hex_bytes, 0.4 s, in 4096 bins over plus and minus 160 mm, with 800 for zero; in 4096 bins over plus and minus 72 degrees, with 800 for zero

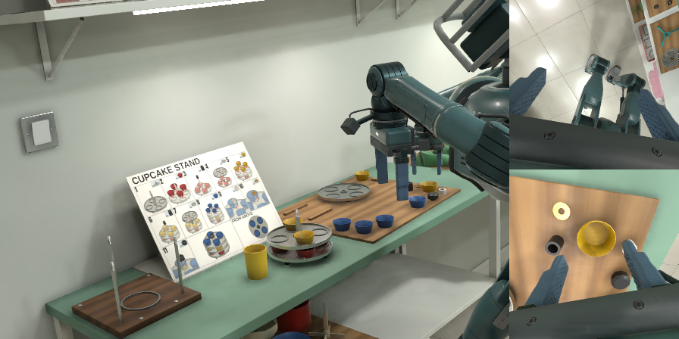R 502 609 2063, 0 100 -1, 93 -1 -37, 68. L 231 387 1231, 0 100 0, -12 0 99, 110. Base. Camera 689, -3 26 97, 99 10 0

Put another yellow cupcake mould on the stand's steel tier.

8228138367FC80580062D800800800800800800000800800800
